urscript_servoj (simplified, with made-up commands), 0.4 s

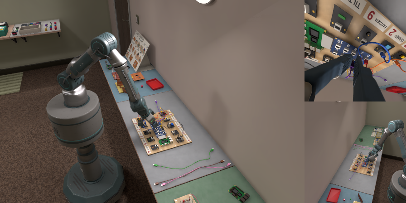R joints 69 43 115 67 28 -123, 320 -458 65, 46 -1 -89, 13 99 6, 9. Torso joints 221. Base. Camera -439 -1294 1063, 54 60 -58, 73 -68 -3
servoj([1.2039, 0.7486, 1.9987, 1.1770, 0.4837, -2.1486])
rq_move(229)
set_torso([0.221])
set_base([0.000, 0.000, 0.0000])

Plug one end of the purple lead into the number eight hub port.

servoj([1.2082, 0.7583, 1.9996, 1.2156, 0.4829, -2.1818])
rq_move(237)
